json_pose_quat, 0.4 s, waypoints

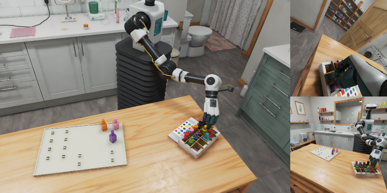R 638 -319 90, 1 -6 -100, 55 -83 5, 8, tips 14 35 124, 21 58 126, 4 58 125, -10 40 66, -22 39 59. Base. Camera 764 -1198 923, -41 65 -64, 82 57 6
{"arm": {"position": [0.638, -0.319, 0.090], "rotation": [0.030, 0.957, 0.288, -0.006], "gripper": 0.008, "thumb": [0.014, 0.035, 0.124], "index": [0.021, 0.058, 0.126], "middle": [0.004, 0.058, 0.125], "ring": [-0.010, 0.040, 0.066], "little": [-0.022, 0.039, 0.059]}, "base": [0.000, 0.000, 0.000]}

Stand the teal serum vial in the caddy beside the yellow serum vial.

{"arm": {"position": [0.639, -0.319, 0.089], "gripper": 0.022, "thumb": [0.014, 0.028, 0.124], "index": [0.022, 0.065, 0.126], "middle": [0.005, 0.065, 0.125], "ring": [-0.010, 0.040, 0.065], "little": [-0.021, 0.039, 0.059]}}
